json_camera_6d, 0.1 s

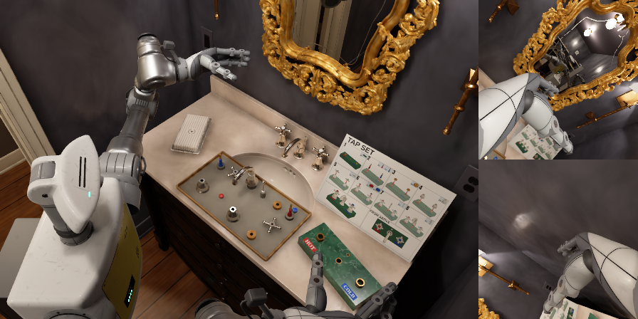R 186 188 638, 51 -54 67, 86 39 -33, 104, tips 9 -10 133, 25 112 135, 7 113 135, -11 113 131. L 0 -261 1074, 95 25 -17, -29 62 -73, 104, tips 9 10 133, 25 -112 135, 6 -113 135, -11 -113 131. Base. Camera 1288, -1 -67 -74
{"right": {"position": [0.186, 0.188, 0.638], "rotation": [0.085, -0.742, -0.665, 0.859, 0.393, -0.329], "gripper": 0.104, "thumb": [0.009, -0.010, 0.133], "index": [0.025, 0.112, 0.135], "middle": [0.007, 0.113, 0.135], "ring": [-0.011, 0.113, 0.131]}, "left": {"position": [0.000, -0.261, 1.074], "rotation": [0.079, -0.744, -0.664, -0.293, 0.619, -0.729], "gripper": 0.104, "thumb": [0.009, 0.010, 0.133], "index": [0.025, -0.112, 0.135], "middle": [0.006, -0.113, 0.135], "ring": [-0.011, -0.113, 0.131]}, "base": [0.000, 0.000, 0.000]}

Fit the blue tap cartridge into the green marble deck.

{"right": {"position": [0.186, 0.188, 0.638], "rotation": [0.084, -0.742, -0.665, 0.859, 0.392, -0.329], "gripper": 0.104, "thumb": [0.009, -0.010, 0.133], "index": [0.025, 0.112, 0.135], "middle": [0.007, 0.113, 0.135], "ring": [-0.011, 0.113, 0.131]}, "left": {"position": [0.000, -0.261, 1.074], "rotation": [0.078, -0.743, -0.665, -0.293, 0.620, -0.728], "gripper": 0.097, "thumb": [0.009, 0.010, 0.133], "index": [0.021, -0.112, 0.135], "middle": [0.005, -0.085, 0.129], "ring": [-0.012, -0.092, 0.131]}, "base": [0.000, 0.000, -0.001]}
